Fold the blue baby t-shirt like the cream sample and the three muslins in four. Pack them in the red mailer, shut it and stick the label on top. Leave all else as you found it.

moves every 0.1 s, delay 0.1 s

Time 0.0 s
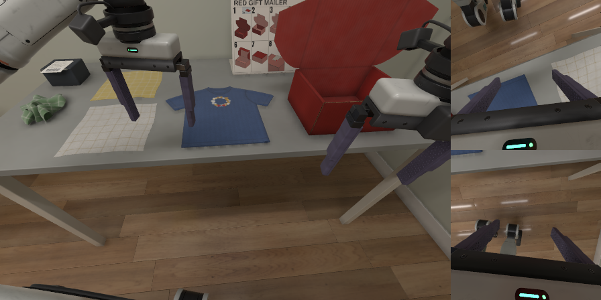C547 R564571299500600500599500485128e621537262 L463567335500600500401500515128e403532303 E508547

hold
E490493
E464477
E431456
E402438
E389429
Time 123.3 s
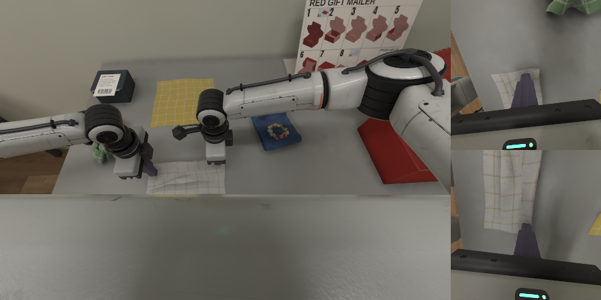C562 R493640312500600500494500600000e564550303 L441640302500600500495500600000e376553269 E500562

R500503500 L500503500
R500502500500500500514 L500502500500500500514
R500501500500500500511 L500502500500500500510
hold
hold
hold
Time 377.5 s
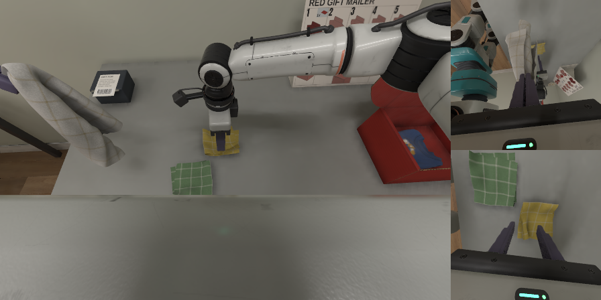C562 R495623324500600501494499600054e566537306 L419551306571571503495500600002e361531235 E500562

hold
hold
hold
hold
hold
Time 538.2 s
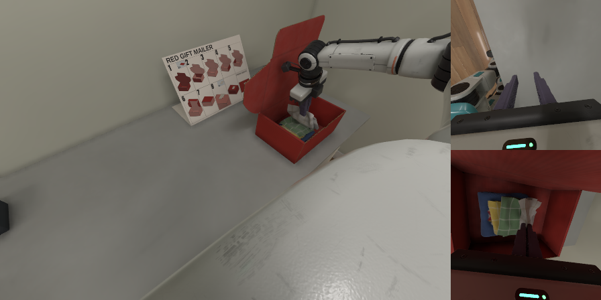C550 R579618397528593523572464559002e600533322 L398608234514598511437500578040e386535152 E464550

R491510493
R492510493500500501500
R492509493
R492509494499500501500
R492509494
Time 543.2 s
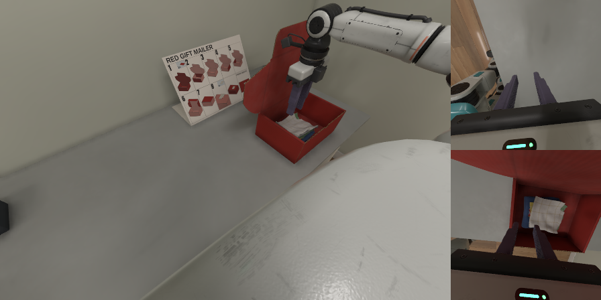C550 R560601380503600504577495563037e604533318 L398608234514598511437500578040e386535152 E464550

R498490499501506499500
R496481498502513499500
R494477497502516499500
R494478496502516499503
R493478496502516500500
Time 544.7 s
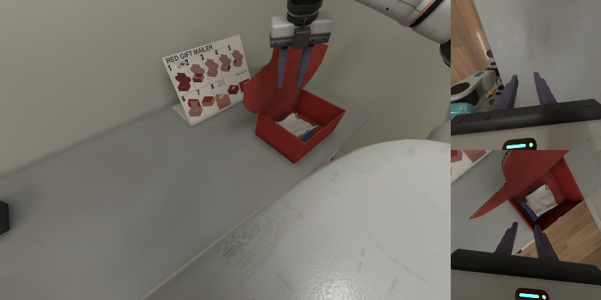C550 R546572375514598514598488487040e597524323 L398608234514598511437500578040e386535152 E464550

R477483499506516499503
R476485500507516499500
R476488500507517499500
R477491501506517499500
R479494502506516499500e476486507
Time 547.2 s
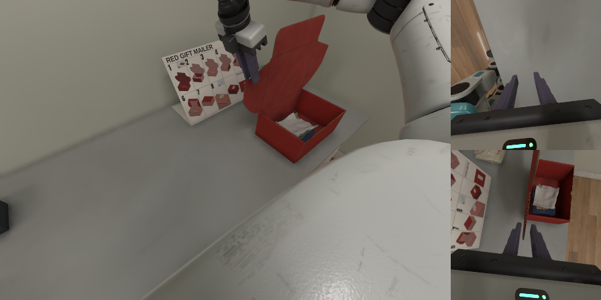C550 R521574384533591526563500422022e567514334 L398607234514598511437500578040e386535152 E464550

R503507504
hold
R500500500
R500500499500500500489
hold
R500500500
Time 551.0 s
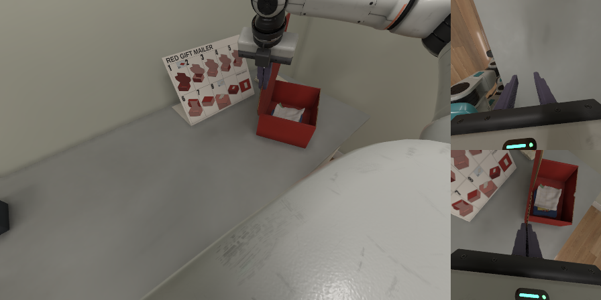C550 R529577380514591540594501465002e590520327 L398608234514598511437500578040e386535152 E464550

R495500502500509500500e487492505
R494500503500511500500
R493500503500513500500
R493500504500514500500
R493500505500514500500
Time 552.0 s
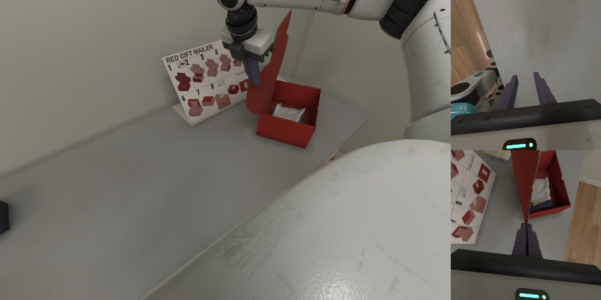C550 R522576384530591529569500427002e570515334 L398608234514598511437500578040e386535152 E464550

R498500503500507500500
R499500501500504500500
hold
R500500500
hold
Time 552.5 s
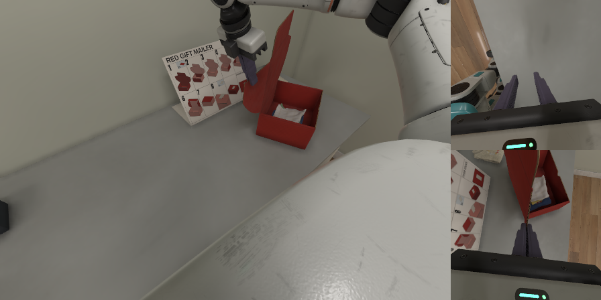C550 R521576385533591526562500422002e567515335 L398608234514598511437500578040e386535152 E464550

hold
R501500500500501500520
hold
hold
R500500500
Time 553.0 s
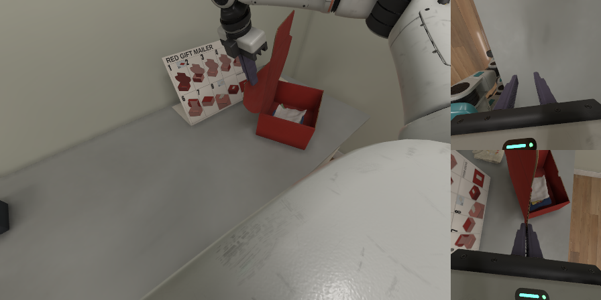C550 R522576385533591526562501422022e567515335 L398608234514598511437500578040e386535152 E464550

hold
hold
R500500500500500500522
hold
hold
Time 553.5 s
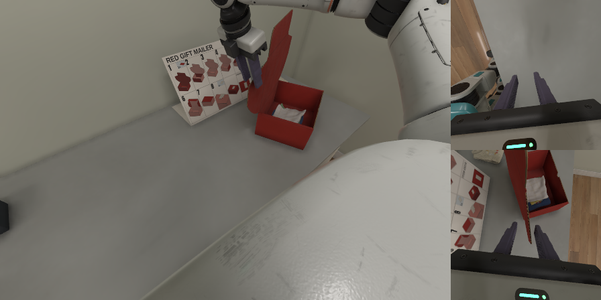C550 R522576385533591526562500421044e567515335 L398608234514598511437500578040e386535152 E464550

hold
R498496499
R496489497e498492498
R493481494500500500503
R490473492
R490472492500500500504
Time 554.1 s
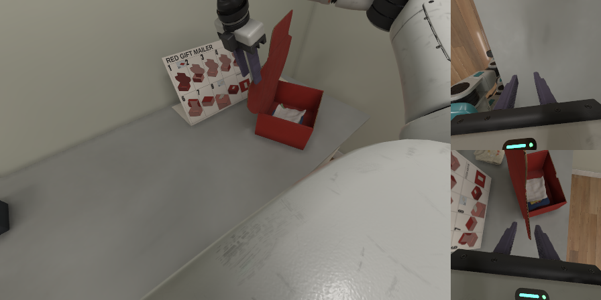C550 R519571384533591526562500421044e566513334 L398608234514598511437500578040e386535152 E464550

R492477493
R496486495499496500500
R501494498496490499500
R506500498494485499500
R510501496494484499500
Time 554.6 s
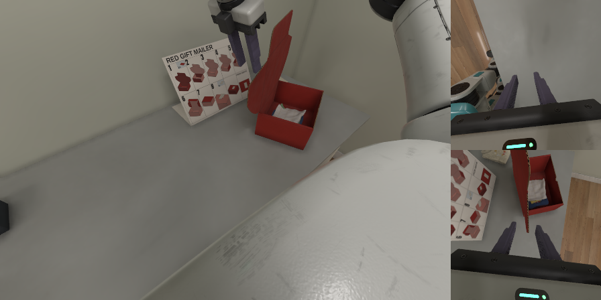C550 R517562381531592526569497428048e564509333 L398608234514598511437500578040e386535152 E464550

R514501494494484499497
R516501493493484499500e523502494
R519502493493484500496
R521502492494484499506
R522502492494484499500
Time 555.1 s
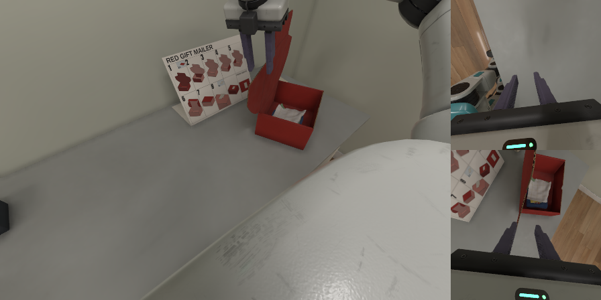C550 R526563377524594524588490454044e576511331 L398608234514598511437500578040e386535152 E464550

R523502492493484499500
R524502493493485499500
R523502493494485499500
R522503494494484499497
R521503496493484499507
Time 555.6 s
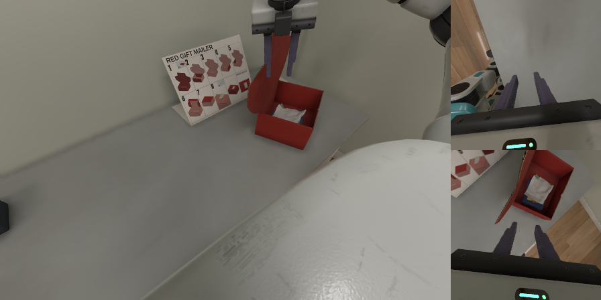C550 R539564373518597519598484487044e591518326 L398608234514598511437500578040e386535152 E464550

R518503498493484499500
R516504500494484499500
R514505501495484499500
R512506503496484500500
R510508504496484501500
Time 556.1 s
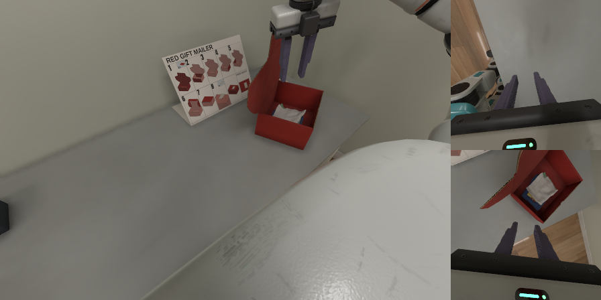C550 R547566373515598513597483516041e596521323 L398608234514598511437500578040e386535152 E464550

R510510504496484501500
R510513504497484501500
R510516505497484501503
R510520505497483502497
R510522505497483502500
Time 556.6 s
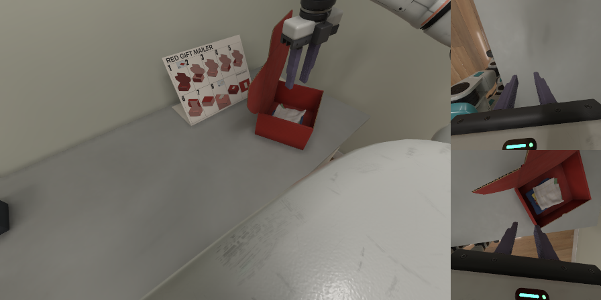C550 R553573375509599510588488546041e601525320 L398608234514598511437500578040e386535152 E464550

R510523504497484501500
R509525505497484501500
R509527505497484501500
R510528505497484501500
R510529506497483502500
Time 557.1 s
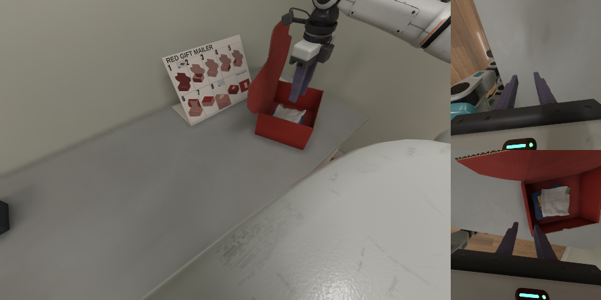C550 R558587378504600506570493571038e604530318 L398608234514598511437500578040e386535152 E464550

R509531506497483502500
R508532506498484501503
R508532507498484501500e497500502
R507524505498487501500
R503511503
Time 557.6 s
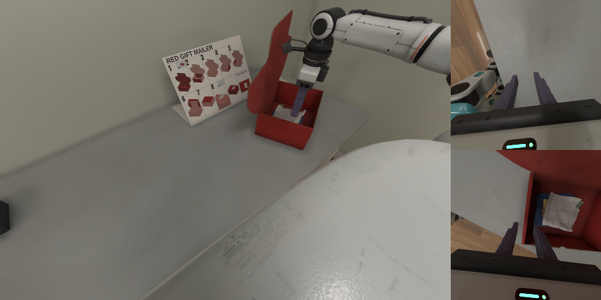C550 R563604381500600500545500589041e604532318 L398608234514598511437500578040e386535152 E464550

R501503500500499500495
hold
hold
R500500500500500500505
hold
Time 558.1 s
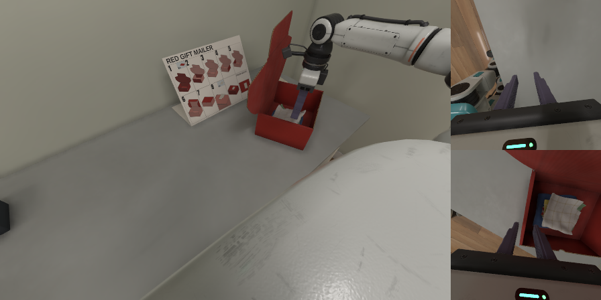C550 R563606382500600500542500591036e604532318 L398608234514598511437500578040e386535152 E464550

hold
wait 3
R499506500500500500503
R499513500500501500495
R499517499
R499516499500501500490
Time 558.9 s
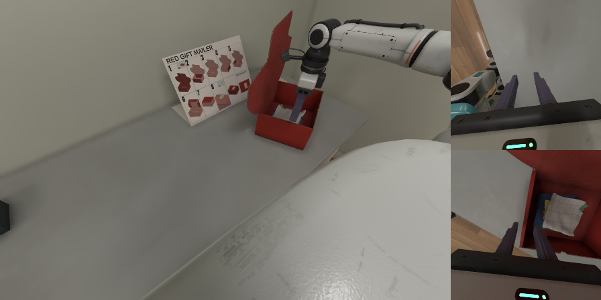C550 R563610382500600500543500590039e603533319 L398608234514598511437500578040e386535152 E464550

R499516499
R498515500
R498516500500501500500
R499516500500501500495
R499516499501501500500
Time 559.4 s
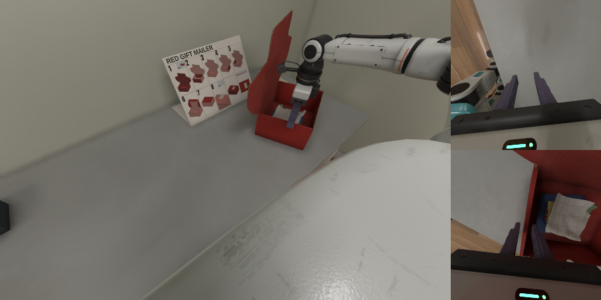C550 R562619381500600499544500590024e602534320 L398608234514598511437500578040e386535152 E464550

R499514499
R500509499
R500503500500501501500
hold
R500499500500500500488
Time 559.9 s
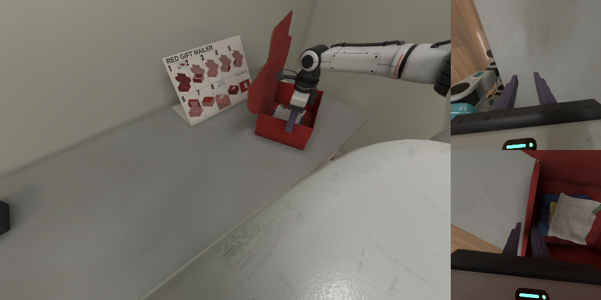C550 R562623381499600500545500589024e602535320 L398608234514598511437500578040e386535152 E464550

R500500500
hold
hold
hold
hold
R500500500500500500488
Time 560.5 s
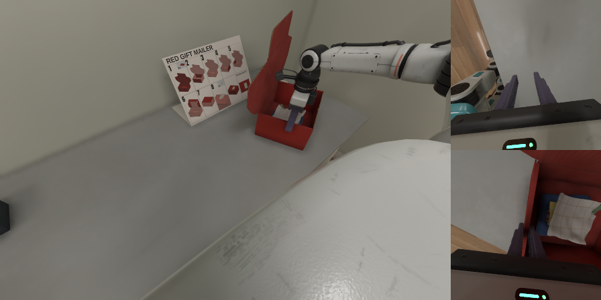C550 R562623381500600500545500589012e601535320 L398608234514598511437500578040e386535152 E464550

hold
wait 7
R500499500
R499498499
R498498498500502500500
R496499496500504500500
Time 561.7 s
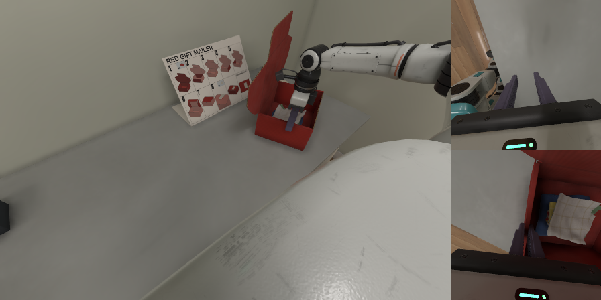C550 R562623381500600500545500589009e602535320 L398608234514598511437500578040e386535152 E464550

R494499494500505500500
R493499492500505500500
R491499490500505500500
R489499488500505500500
R487499486500505500500
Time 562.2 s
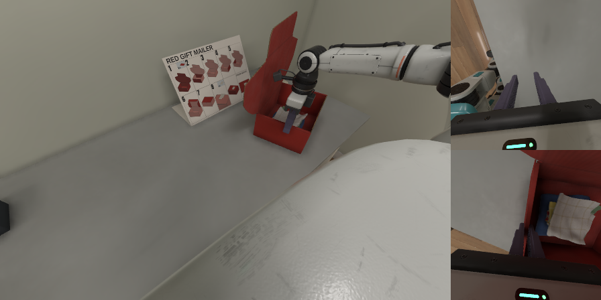C550 R558623377500600500553500585009e602535319 L398608234514598511437500578040e386535152 E464550

R486499484500505500500
R485499484500505500500
R484499484500505500500
R483500483500504500500 L499499501
R483499482500504500500e499496501 L499497502501501499505e499500501
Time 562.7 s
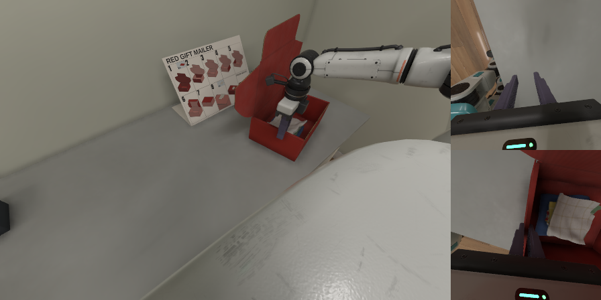C550 R551623369500600500562500579009e603535319 L398608234514598511437500578040e386535152 E464550

R483499482500505501500 L500494504e500501500
R483498483500505501500 L500491505501501499500
R483499483500505500500 L499488507501501498500
R483499485500504500500 L499486509502500498505
R483500485500502500500 L500485511502500499497
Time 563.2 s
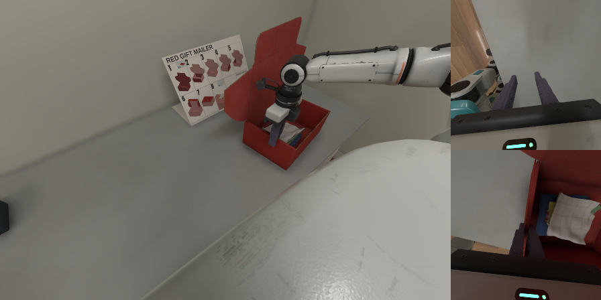C550 R541622359499600500569501572009e602534320 L398604237516598513438500579045e385534153 E464550

R483500484500501500500e492495505 L500483512501501499500
R481499484500501500500 L499482513501501499500
R480499483 L499481514501501498509
R479499482500500500500 L500480514502500498500e496490512
R478499481 L500480515e496487512
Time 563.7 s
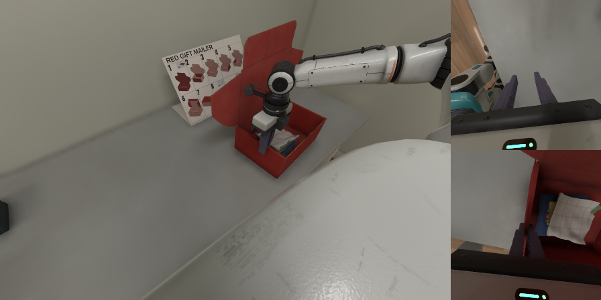C550 R532622351500600500571500570009e598532323 L397594243519597515439500579042e383531158 E464550

R476499480500500500500 L500480516501501499500
R476499479 L500480516501501498500
R475499479500501500500 L501481516502501498500
R477499480 L501483514
R486500487 L501489509501500500504
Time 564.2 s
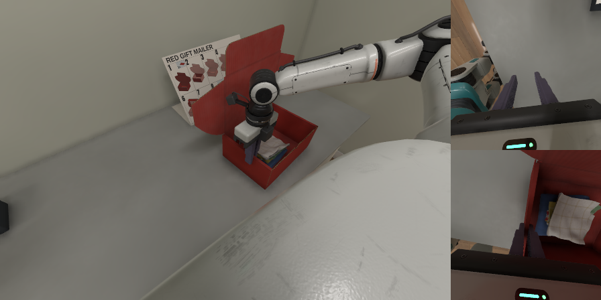C550 R517622338500600500573500569009e587530330 L398582253522596517440499580044e380524167 E464550

R495500496
hold
R500499500
L500501500500500500497
hold
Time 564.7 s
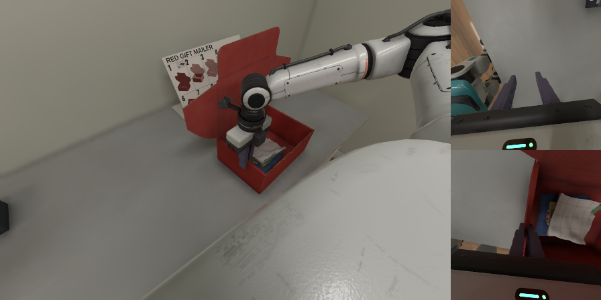C550 R515622336500600500572500569009e586531330 L398581254522596518440499580048e380523168 E464550

L500500500
hold
hold
R489499491e489495505 L500494507501500499500
R478499481e477494510 L501488513501501498500
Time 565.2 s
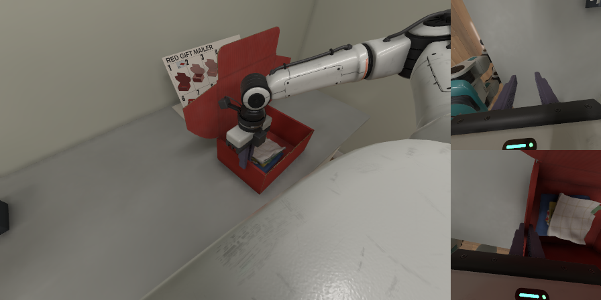C550 R515622336500600500572500569009e586530330 L398581254522596518440499580045e380523168 E464550

R472499477500500500500e469495512 L502487515501501498500
R472500477 L502488514502501499500
R473500477501500500500 L503490513
R473499477500501500500 L504492513501500499500
R473499477 L504493514501500498500
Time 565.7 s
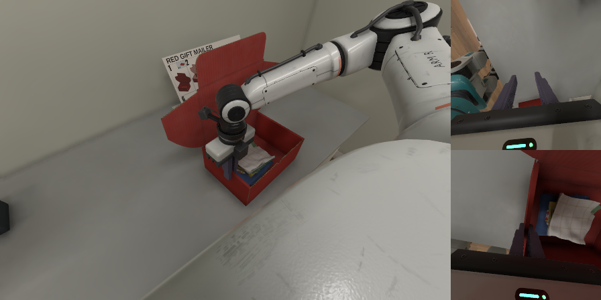C550 R501623325500600500573500568009e571529336 L399575262524595520441498581045e379520174 E464550

R473499478 L504492514501501498500
R474499478e465498503 L505492514
R474499478501501501500e467497502 L506493514501501499500
R475499479e467499500 L506493515
R476499480e468501499 L506493515501500499500
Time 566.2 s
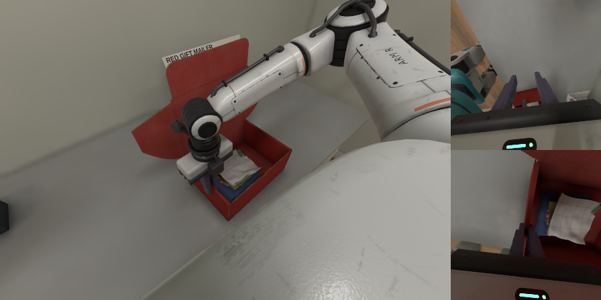C550 R487622312500600500574500567009e552528339 L402570269527594520442499582045e378517181 E464550

R477499481500500500500e468501497 L506493515
R477499481e469501496 L507493515501501498500
R479500481500501500500e471501495 L508493516
R480500483 L508494516
R481499484 L508494516501500499500
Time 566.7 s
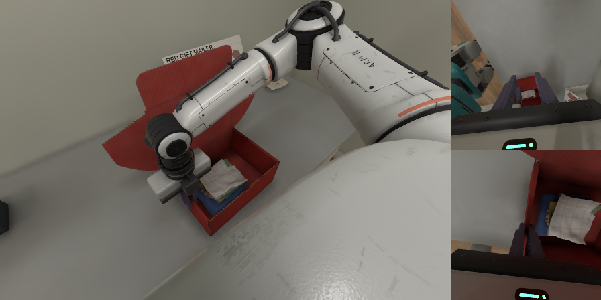C550 R474622302500600500575500566009e536529337 L405566278529593521443499582045e379513190 E464550

R482499485500500500500 L508494516501501498500
R483500486 L508495517e502494515
R485500488501501500500 L509495517501501499500e503492515
R487499490 L510496517
R489499491 L510496517501500499500
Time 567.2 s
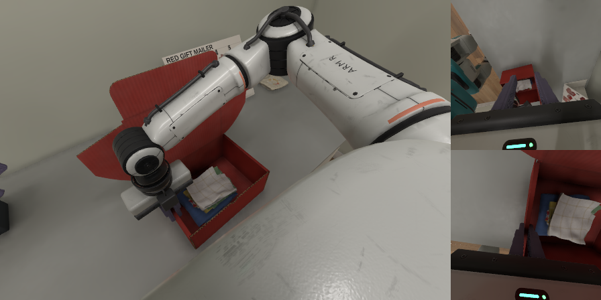C550 R464622294500600500576500565009e523530334 L410564287532592521444500583045e380511198 E464550

R491499493500501500500 L511496518501500498500
R493500494 L511497518
R495500496 L511498517501501499500
R497500497 L511498517502501499500
L511498518
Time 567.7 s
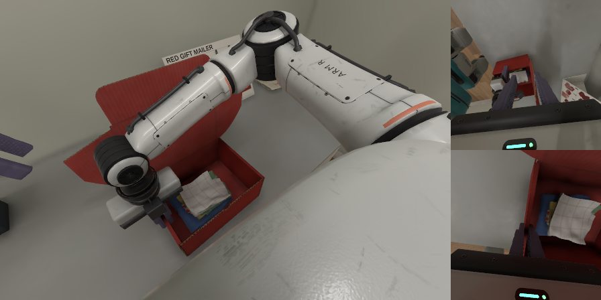C550 R460622290500600500577500564009e518531332 L416562296534591522445500584045e382509208 E464550

R500501499500500500500 L511499517501500499500e506496516
L507500511
hold
hold
R500500500500501500500
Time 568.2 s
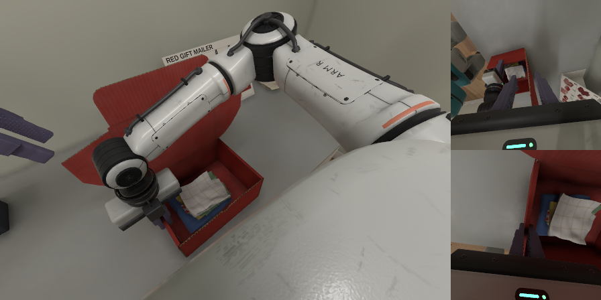C550 R460623290500600500577500564009e518531331 L420562303535591523446500584045e384508214 E464550

hold
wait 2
E504500
E523496
E550490
E572486
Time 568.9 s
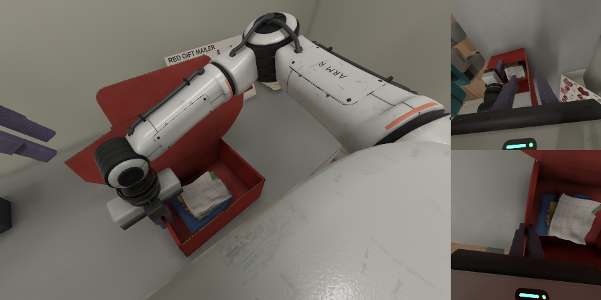C550 R461623291500600500579500562009e520531331 L422562305536591523448500585045e383509216 E466550

E573485
E552489
hold
hold
hold
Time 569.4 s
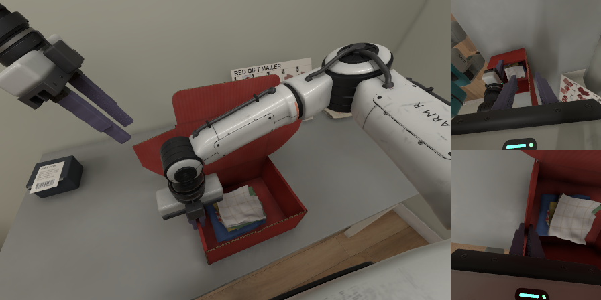C546 R481624299500600500594500535009e550533319 L448563324541591511476500597045e385510252 E483546

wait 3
R500500500500500500514
R500500500500500500506
hold
hold
R500500500500500500515
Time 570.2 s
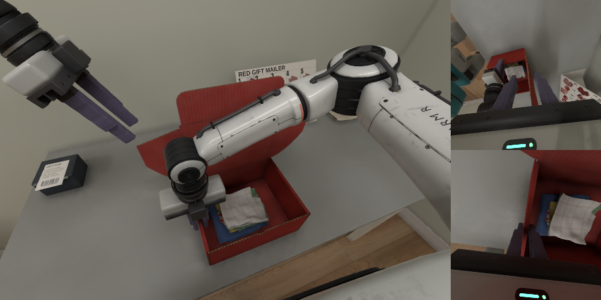C546 R482624299500600500594500533015e551533318 L449563325541591510477500597045e385510253 E484546

hold
hold
hold
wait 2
R500499500
R500495500
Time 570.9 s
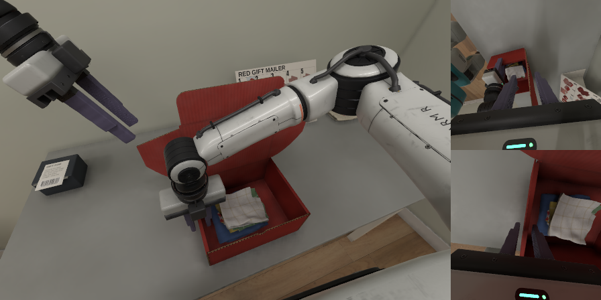C546 R482624299500600500594500533030e551533318 L449563325541591510477500597045e385510253 E484546

R501490500500500500503
R501483500
R501476500
R501471499
R502469500500500500503e506482498
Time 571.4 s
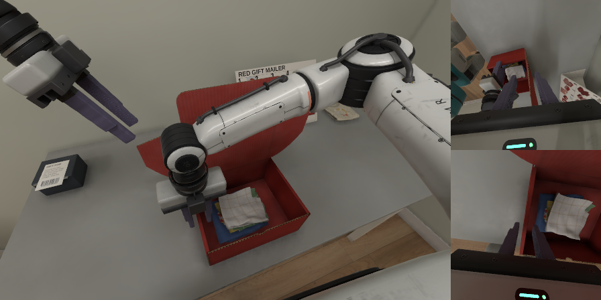C546 R483615299500600501594500533033e552529318 L449563325541591510477500597045e385510253 E484546

R502471500e504481497
R502473500
R504476501500495501500
R508480503500490502500
R513482505500488502500
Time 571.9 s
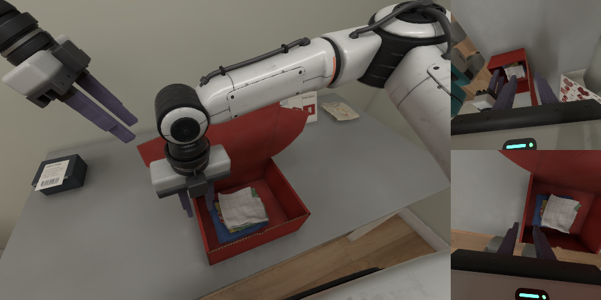C546 R484601299498600501592501538036e557520317 L449563325541591510477500597045e385510253 E484546

R518482508500487502503
R523482510500487502500
R528482512500487502504
R531483513500488502500
R534484514500488502505 L501500500500500500503
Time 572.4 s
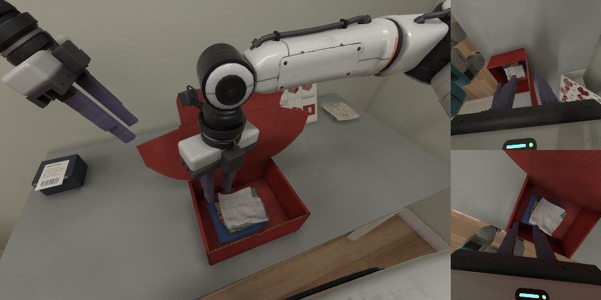C546 R496591304493600500580505559039e573518315 L449563325541591510477500597045e385510253 E484546

R536484516500487502500e545500485 L501502500500501500500
R538484517500487502500 L502504501500501500494
R539485517500487502500 L503508501500501500500
R539486518500487502500 L505511502500501500487
R538487518500488502500 L506514502500501500500
